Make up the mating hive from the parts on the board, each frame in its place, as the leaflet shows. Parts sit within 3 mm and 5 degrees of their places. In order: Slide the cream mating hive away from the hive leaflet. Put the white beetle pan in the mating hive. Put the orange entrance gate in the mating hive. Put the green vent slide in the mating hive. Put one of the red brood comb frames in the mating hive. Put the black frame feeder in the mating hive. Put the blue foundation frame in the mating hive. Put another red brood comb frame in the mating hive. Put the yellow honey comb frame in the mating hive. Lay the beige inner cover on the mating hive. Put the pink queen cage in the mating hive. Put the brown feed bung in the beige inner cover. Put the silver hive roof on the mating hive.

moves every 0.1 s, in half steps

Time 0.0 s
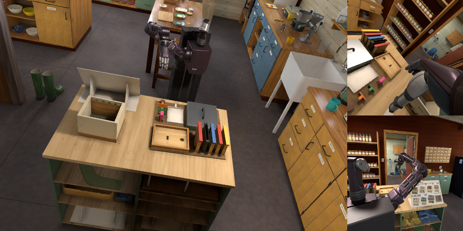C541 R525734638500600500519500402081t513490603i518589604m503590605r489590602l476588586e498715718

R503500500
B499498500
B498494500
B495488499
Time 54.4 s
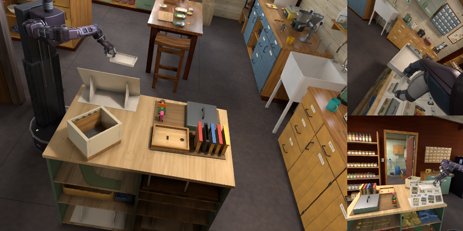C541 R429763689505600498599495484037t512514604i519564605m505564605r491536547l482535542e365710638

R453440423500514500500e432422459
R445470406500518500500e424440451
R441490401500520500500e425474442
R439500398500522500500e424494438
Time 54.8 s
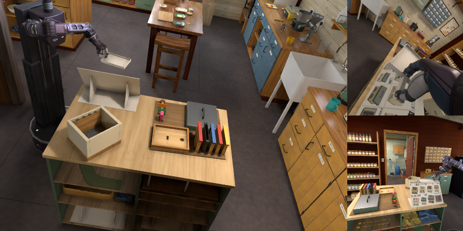C541 R418755669505600498596495471037t512514604i519564605m505564605r491536547l482535542e351698628

R440504400498520501500e422504439
R439506398498520501500e417510443
R440506400497520500500e415514450
R439506398497522500500e410518453
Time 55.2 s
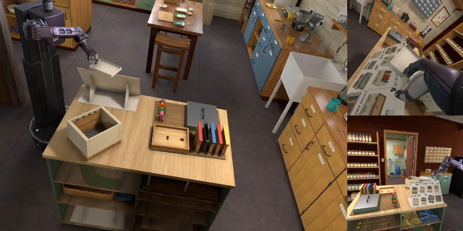C541 R406756647505600497590494458037t512514604i519564605m505564605r491536547l482535542e334700615

R438504401498520501500e410520459
R439504403500520500500e409524464
R441504401499520498500e409528472
R441504401497520500500e409530477
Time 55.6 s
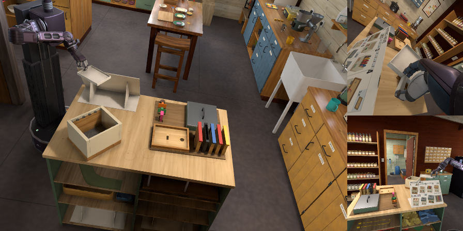C541 R394757626505600497584494445037t512514604i519564605m505564605r491536547l482535542e316705607

R441504401498520501500e411530483
R441508401498520501500e417534488
R442518406499520498500e424538493
R448542414499518498500e435548495
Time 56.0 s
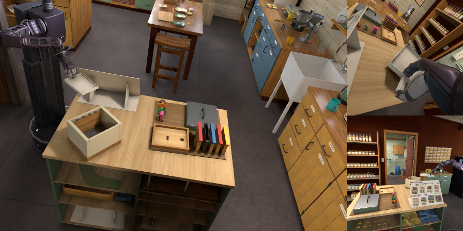C541 R382760606505600496575494434037t512514604i519564605m505564605r491536547l482535542e299712605

R459568431499514498500
R473596455498510501500
R488610481
R498616497
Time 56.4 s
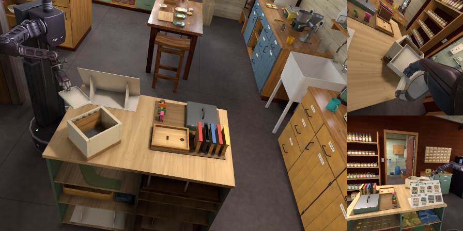C541 R377780597504600496571494430037t513514604i519564605m505564605r491536547l482535542e293721603

R501618502
R501618504
R501616504
R501614504
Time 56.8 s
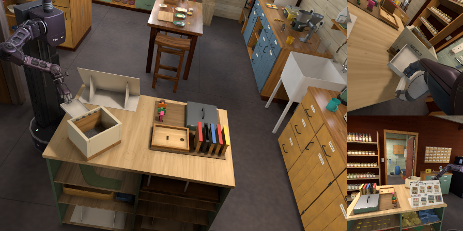C541 R377804597503600496571495430037t513514604i519564605m505564605r491536547l482535542e299730602

R501608504
R501588504
R501564504
R501530504
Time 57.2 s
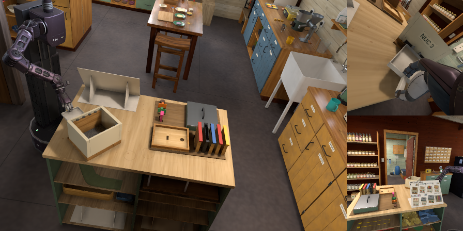C541 R377821597503600496571495430037t513514604i519564605m505564605r491536547l482535542e305739603

R501510504
hold
hold
hold
R499504488501500502500
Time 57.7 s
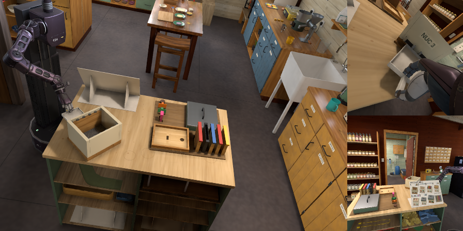C541 R377821598504600496571494430037t513514604i519564605m505564605r491536547l482535542e305740603

R496510475502500503500
R496512478
R499512488501500502500
R502510499
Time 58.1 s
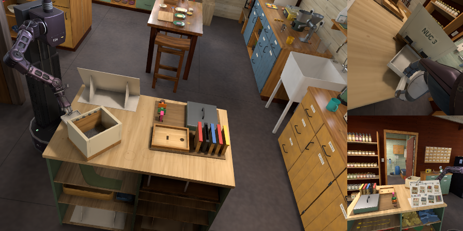C541 R377824594502600497572497430037t513514604i519564605m505564605r491536547l482535542e306740603

R505506504500502500500
R508502507499506498500
R511500507497508500500
R513498507497508500500
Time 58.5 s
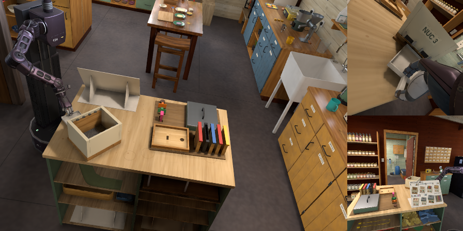C541 R379825594502600497569497428037t513514604i519564605m505564605r491536547l482535542e308741603

R516498508500508500500
R518498504500508500500e524498502
R518500496
R518500491499502498500
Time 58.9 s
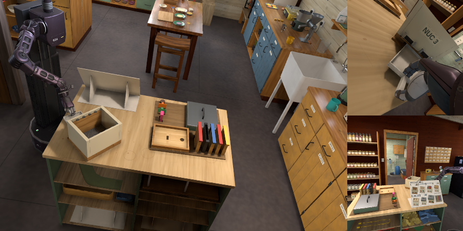C541 R382825594501600497566497425037t513514604i519564605m505564605r491536547l482535542e312741604

R517500492
R516498501
R513498507t501526493
R511498507497498500500
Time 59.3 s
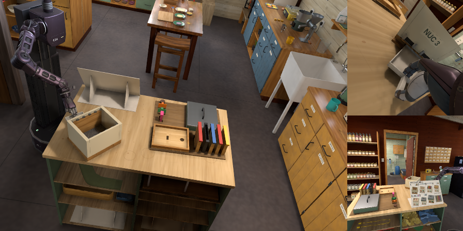C541 R385826594502600497565496425037t512514604i519564605m505564605r491536547l482535542e315742604

R507498502497496500500
R502498493500492500500
R497498487500490500500
R495498484499490498500
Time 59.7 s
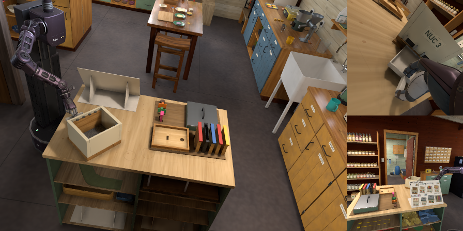C541 R385826592502600497569496428037t512514604i519564605m505564605r491536547l482535542e315742604

R496498482499492498500
R501498484
R506498485
hold
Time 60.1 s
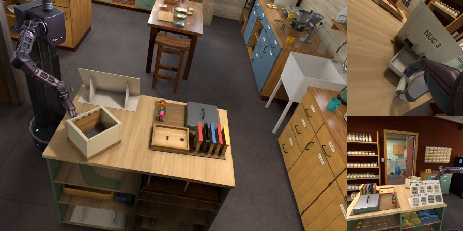C541 R386826588502600496571496430037t512514604i519564605m505564605r491536547l482535542e314741604

hold
R498498501
hold
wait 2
R511500491500498500500
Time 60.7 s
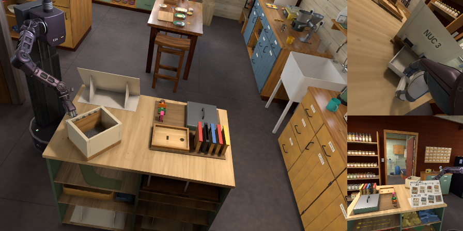C541 R386826588503600497571496430037t512514604i519564605m505564605r491536547l482535542e314742604

R521500481502498499500
R531500471
R534500469e536496507
R537498466
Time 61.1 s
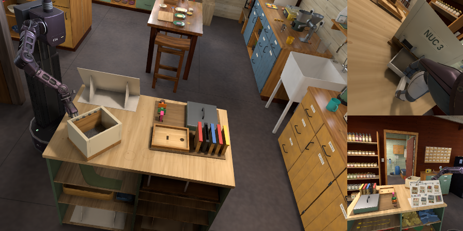C541 R391826583503600498572496431037t512514604i519564605m505564605r491536547l482535542e320742605

R539498462499500498500
R539498462e541514514
R537500463e545518516
R534498469e538520516
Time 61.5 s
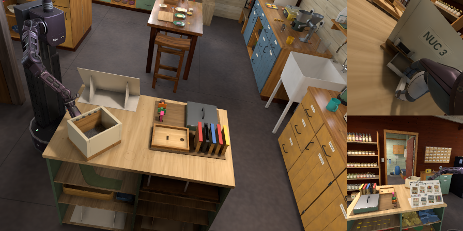C541 R399827575504600498572496431037t512514604i519564605m505564605r491536547l482535542e329743608

R528498474e529520515
R516498485499500498500
hold
hold
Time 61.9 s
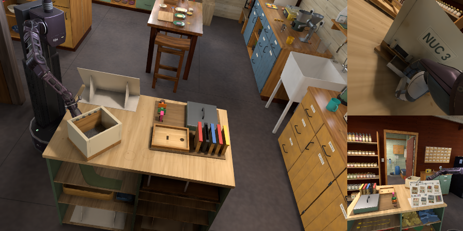C541 R403827571504600497572495431037t512514604i519564605m505564605r491536547l482535542e333746610

hold
hold
hold
R498496504
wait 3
Rt501514498i500493499m500493499
Rt501500500i500499500m500499500
Rt500498500i500502500m500502500
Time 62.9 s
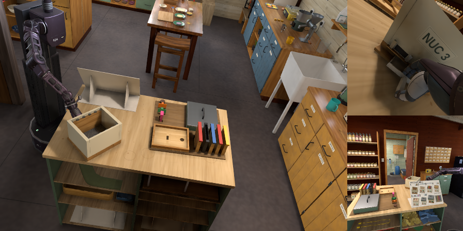C541 R403826571504600497572495431040t512512605i519564605m505564605r491536547l482535542e333746610

Rt500496500i500504500m500504500
Rt500493500i500509500m500508500r500500501l500500501
Ri500507500r500500503l500499502
Rt500497500i500503500m500504500r500499503l500498505
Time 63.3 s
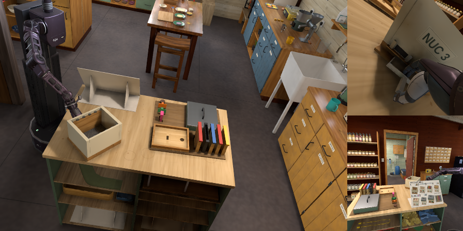C541 R403826571504600497572495431053t512506605i519572605m505571605r491536548l482534543e333746610

Rr500498505l500499503
Rt500501500r500499503l500500502
Rr500501503l501500501
R500488503r500500502l501500501
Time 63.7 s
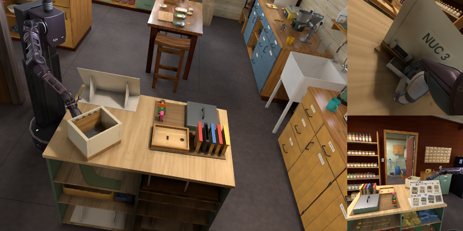C541 R403826571504600497572495431053t512506605i519572605m505572605r491535553l482533547e333746610

R498468504l500500501
R490462510495500496500t501511500i501489500m500488500r500499502l500500503
R479474522488500491500
R471490531485500487500t500510500i500489500m500488500
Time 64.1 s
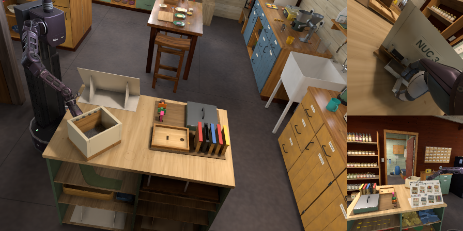C541 R401821573508599492572489431035t513515605i520562606m505562605r491534555l482533550e327743607

R467498533482500484500t500510500i500494500
R467500533481500482500t500503500i500494500m500495500
R469502532482500481500t500504500i500496500
R474510528485500484500t500503499m500497499
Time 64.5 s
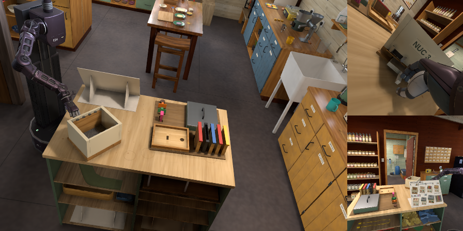C541 R395821579520596480569472433023t513521605i520556606m505556605r491534555l482533550e314748605

R480526520489500489500t500509498i499495499m500495499r500500499l501500499
R495532506492500493500t500502500i500500499m501500500r500499500l501500500
R514526489i500501500m500501501e522520508
R527514476r500500501e533508507
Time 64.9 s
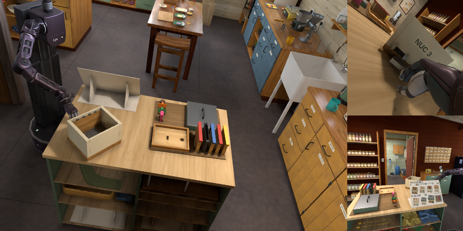C541 R395826578524594476568466435018t513524604i520555605m505555605r491533555l482533550e313753606

R532504470m500501500e538504506
R532498470t500499500e536504507
R532496470e535504509
R524498479e529504508
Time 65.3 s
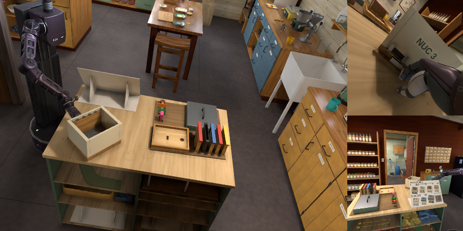C541 R402826572524594476568466435020t513523605i520555605m506555605r491534556l482533550e320754608

R513498490
hold
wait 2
R498500501
R502500499
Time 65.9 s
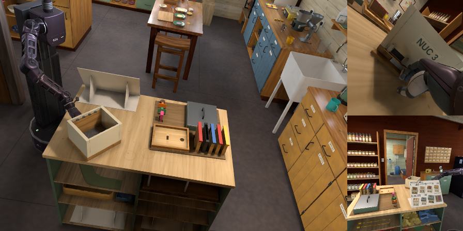C541 R403826571524594476568466435020t513523605i520555605m506556605r491534556l482533550e322754609

R505500496
R506498495
R506498495
R506498495500500497500
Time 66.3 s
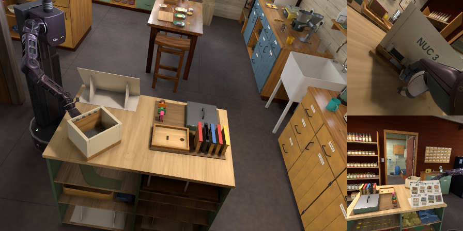C541 R404826570524594476568466435020t513523605i520555605m506555605r491534556l482533550e324755609

hold
R500498503500500500500m500502501
Ri500504501
Rm500503501
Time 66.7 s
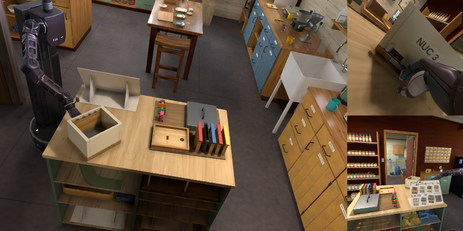C541 R404826569525594476567466435019t513523605i520554605m505555605r491534556l482533550e324755609

R501500502
Ri501504501
hold
hold
R493492511i501504500m500502501
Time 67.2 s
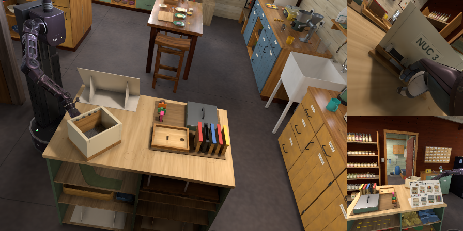C541 R404826569525594476567466435020t513523605i520555605m505556605r491534556l482533550e324755609

R480478523
R477450526i500501500m500500501
R482418519i500498500m500499500
R490396513
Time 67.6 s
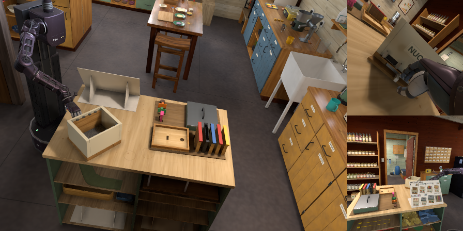C541 R400815573525594476567465435021t513523605i520557606m505557606r491534556l482533550e316749606

R495386509m500499499e468430482
R495386509e469430486
R493386508
R493384508
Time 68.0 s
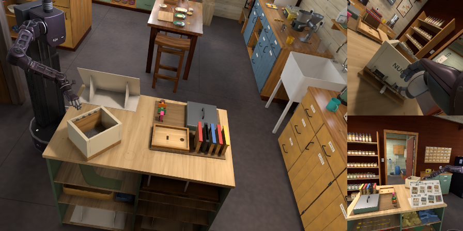C541 R399792574525594476567465435020t513523605i520556605m505556605r491534556l482533550e310736603

R493382508
R493388508
R496392508e478452502
R498408507
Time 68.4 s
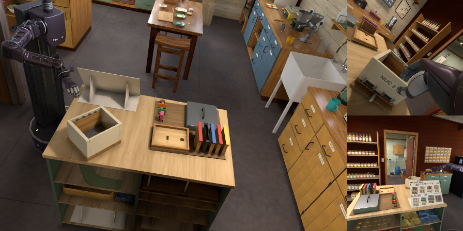C541 R398770576525594476567465435020t513523605i520556605m505556605r491534556l482533550e304726602

R498432507
R498460504
hold
hold
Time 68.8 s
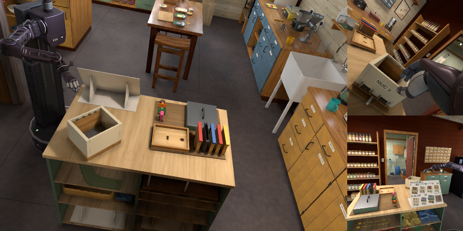C541 R397763576525594476567466435020t513523605i520556605m505556605r491534556l482533550e303722603

R500500503
hold
B500501499
B502507497
B504516492
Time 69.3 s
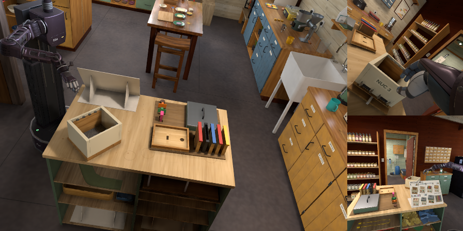C541 R397763576525594476567466434020t513523605i520556605m505556605r491534556l482533550e303722603

B507527486
B510536481
B513545477
B516553473
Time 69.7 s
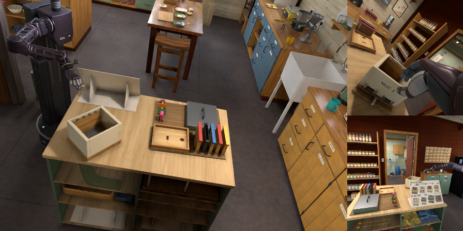C541 R401763583523594475563466431020t513523605i520556605m505556605r491534556l482533550e308722613

B518560470
B519565467
B519567465
B520568464
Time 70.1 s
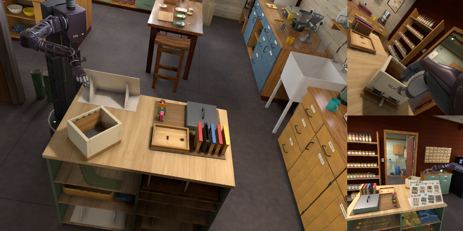C541 R407763592521594473557466426020t513523605i520556605m505556605r491534556l482533550e318722632

B520569465
B520566467
B519562468
B517557470
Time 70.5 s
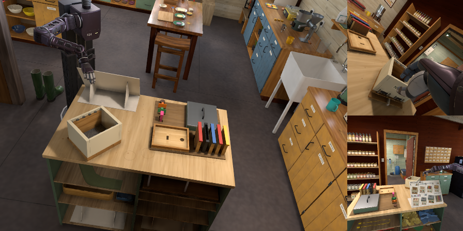C541 R416763602518594471550466420020t513523605i520556605m505556605r491534556l482533550e330722650

B514551474
B512543478
B509534483
B507524488
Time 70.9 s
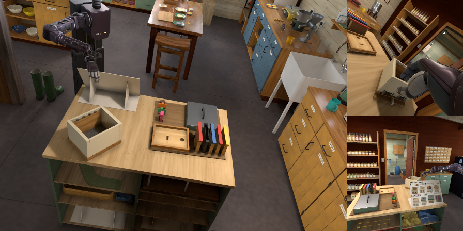C541 R422763609516594470544466417020t513523605i520556605m505556605r491534556l482533550e339722662

B504514493
B504507501
B511509516
B523518534
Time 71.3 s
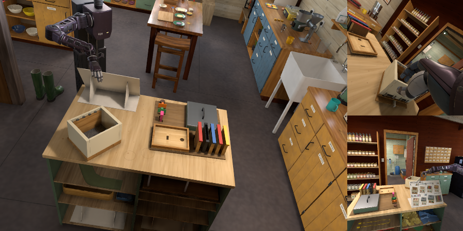C541 R428762610518594470545465418020t513523605i520556605m505556605r491534556l482533550e345722663

B534528551
B541535561
B543537563
B539534558
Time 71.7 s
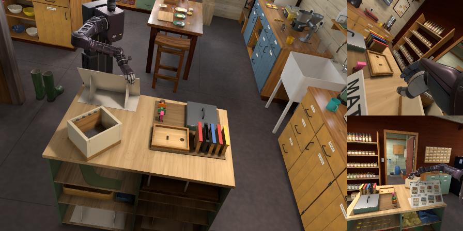C541 R481763617521594473559466427020t513523605i520556605m505556605r491534556l482533550e384722656

B531527547
B520517530
hold
hold
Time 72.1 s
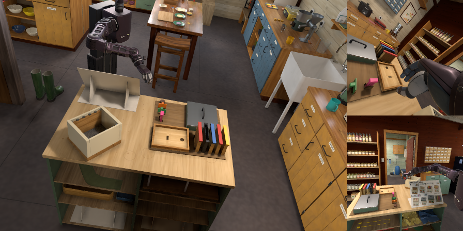C541 R501763623523594475564466431020t513523605i520556605m505556605r491534556l482533550e407722654

hold
hold
hold
hold
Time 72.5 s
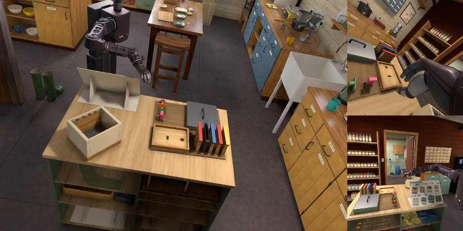C541 R500763623523594475564466431020t513523605i520556605m505556605r491534556l482533550e407722654

hold
hold
hold
Rt500498501i499503501m500498499
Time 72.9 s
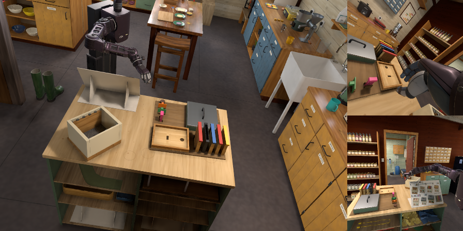C541 R499763623523594475564466431020t513523605i520556605m505556605r491534556l482533550e407722654

Rt500489502i498513502m499489491
Rt500477501i497523501m499484477
Rt500472498i495525498m500483464
Rt500477497i494521497m501491470
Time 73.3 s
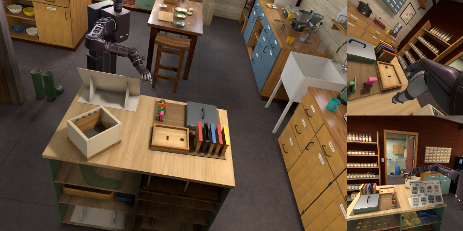C541 R500763623523594475564466431047t512499605i516580606m504537575r491534556l482533550e407722654

Rt500486497m501498484
Rm500499494
Rm500500496
hold
Rm500501498
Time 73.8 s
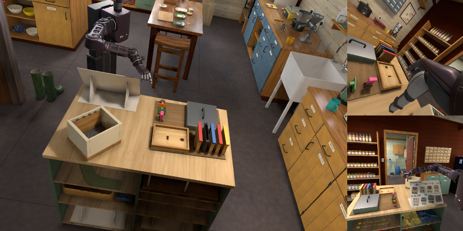C541 R500763623523594475564466431060t512490603i513589604m505536564r491534556l482533550e407722654

R501498504t500504501i499497501
R507508509497496502500t500516501i499482501
R517520515493492508500
R528536523488486514500t500512500i500487500
